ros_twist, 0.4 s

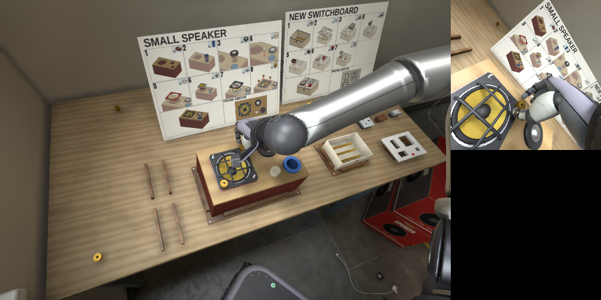R 442 -254 144, -1 1 -100, 82 -58 -1, 14, tips 13 21 104, 13 59 105, 5 37 62, -8 34 55. Base. Camera 338 49 630, 23 -47 -85, -82 -56 9

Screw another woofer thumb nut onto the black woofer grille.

twist: {linear: {x: -0.001, y: 0.000, z: 0.001}, angular: {x: 0.00, y: 0.00, z: 1.69}}
gripper: {position: 0.015}
thumb: {thumb_x: 0.000, thumb_y: 0.000, thumb_z: 0.000}
index: {index_x: 0.000, index_y: 0.000, index_z: 0.000}
middle: {middle_x: 0.000, middle_y: 0.000, middle_z: 0.000}
ring: {ring_x: 0.000, ring_y: 0.000, ring_z: 0.000}
cmd_vel: {linear: {x: 0.000, y: 0.000}, angular: {z: 0.000}}
